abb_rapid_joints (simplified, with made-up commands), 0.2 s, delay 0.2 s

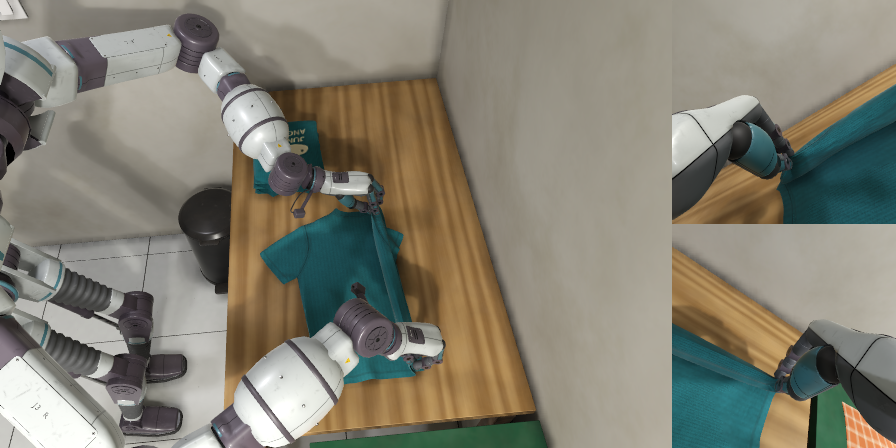R joints 74 43 -54 89 39 -65 40, 857 -271 79, 1 0 -100, 100 -1 1, 0, tips 22 49 154, 31 66 155, 6 62 153. L joints 89 46 -94 104 -5 -59 96, 820 148 69, 50 0 -87, -87 0 -50, 0, tips 20 -47 154, 30 -60 154, 6 -62 155. Torso joints 472. Base. Camera 684 -688 1181, 2 58 -81, 100 -9 -3
T_ROB_R: MoveAbsJ [74.1,43.1,-53.8,88.7,38.9,-65.3,39.6], v10, fine, tool0;
T_ROB_R: g_MoveTo 0.0;
T_ROB_R: Set_thumb [21.9,48.9,153.8];
T_ROB_R: Set_index [30.8,66.0,155.4];
T_ROB_R: Set_middle [5.5,62.0,153.1];
T_ROB_L: MoveAbsJ [88.6,45.6,-93.7,104.4,-5.4,-59.0,95.6], v10, fine, tool0;
T_ROB_L: g_MoveTo 0.0;
T_ROB_L: Set_thumb [19.5,-47.1,153.5];
T_ROB_L: Set_index [30.4,-60.1,154.2];
T_ROB_L: Set_middle [6.4,-61.9,155.1];
Set_torso [472.2];
Set_base [0.0,0.0,0.0];

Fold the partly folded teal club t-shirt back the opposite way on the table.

T_ROB_R: MoveAbsJ [73.0,43.2,-54.1,88.5,39.0,-64.9,39.8], v50, fine, tool0;
T_ROB_R: Set_thumb [26.9,89.5,134.0];
T_ROB_R: Set_index [28.5,38.5,142.2];
T_ROB_R: Set_middle [6.6,52.3,148.1];
T_ROB_L: MoveAbsJ [86.8,45.7,-94.1,104.5,-7.8,-59.3,97.2], v50, fine, tool0;
T_ROB_L: Set_thumb [26.2,-86.7,134.5];
T_ROB_L: Set_index [27.5,-35.0,141.1];
T_ROB_L: Set_middle [7.1,-47.2,146.8];
Set_base [-0.1,0.0,0.0];
